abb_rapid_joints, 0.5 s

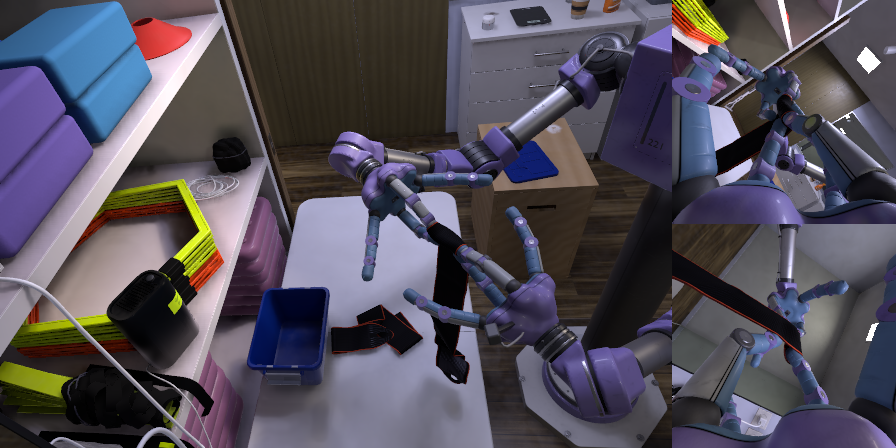R joints 50 16 72 141 -122 -1, 687 -135 529, 0 99 -13, 25 13 96, 14, tips 0 -17 179, 146 0 157, 0 16 179, -145 0 158. L joints 44 -6 74 124 -101 162, 688 -60 533, 0 -99 17, 24 16 96, 0, tips 0 10 182, 115 0 177, -1 -8 183, -116 0 177. Camera 1078 303 1140, -30 -66 -69, -83 54 -15
T_ROB_R: MoveAbsJ [50.4,15.6,72.2,140.7,-122.4,-0.9], vmax, fine, tool0;
T_ROB_R: g_MoveTo 13.7;
T_ROB_R: Set_thumb [0.0,-16.9,178.8];
T_ROB_R: Set_index [145.8,0.0,157.3];
T_ROB_R: Set_middle [0.1,16.4,178.8];
T_ROB_R: Set_ring [-145.4,0.0,158.2];
T_ROB_L: MoveAbsJ [43.8,-6.1,73.9,123.9,-100.9,162.2], vmax, fine, tool0;
T_ROB_L: g_MoveTo 0.0;
T_ROB_L: Set_thumb [0.0,10.0,181.7];
T_ROB_L: Set_index [115.3,0.0,176.6];
T_ROB_L: Set_middle [-0.9,-8.1,183.0];
T_ROB_L: Set_ring [-115.7,0.0,176.6];

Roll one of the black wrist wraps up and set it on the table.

T_ROB_R: g_MoveTo 14.2;
T_ROB_R: Set_thumb [0.0,-17.7,178.7];
T_ROB_R: Set_index [145.8,0.0,157.2];
T_ROB_R: Set_middle [0.0,16.6,178.9];
T_ROB_R: Set_ring [-146.7,0.0,157.6];
T_ROB_L: Set_thumb [0.0,-4.4,173.8];
T_ROB_L: Set_index [116.1,0.0,176.5];
T_ROB_L: Set_middle [0.1,12.1,172.1];
T_ROB_L: Set_ring [-115.6,0.0,176.6];
